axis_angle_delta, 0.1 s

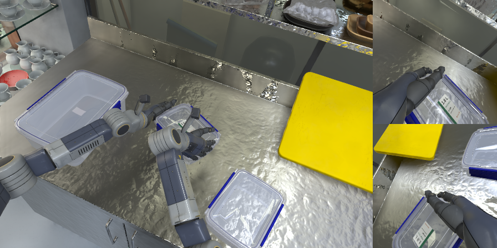R 732 -13 130, 76 41 -50, 12 -85 -52, 32, tips 69 88 86, 32 130 110, 6 140 115, -21 133 109, -46 114 93. L 768 68 99, 34 -80 -50, -86 -48 18, 32, tips 69 -88 87, 32 -130 109, 6 -140 115, -21 -132 110, -46 -113 94. Camera 172 -167 843, 62 20 -76, 40 -91 9

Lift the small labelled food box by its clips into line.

right position: -2.8 -0.2 0.0; rotation: 0.91 -0.40 0.11 1.4; gripper: 3.1; thumb: 0.0 0.0 0.0; index: 0.0 0.0 0.0; middle: 0.0 -0.1 0.1; ring: 0.0 -0.5 0.3; little: 0.0 -0.9 0.6
left position: -3.1 -1.4 0.0; rotation: -0.79 0.39 -0.47 1.0; gripper: 3.1; thumb: 0.0 0.0 0.0; index: 0.0 0.0 0.0; middle: -0.1 0.1 0.2; ring: 0.1 0.3 0.2; little: 0.2 0.7 0.5
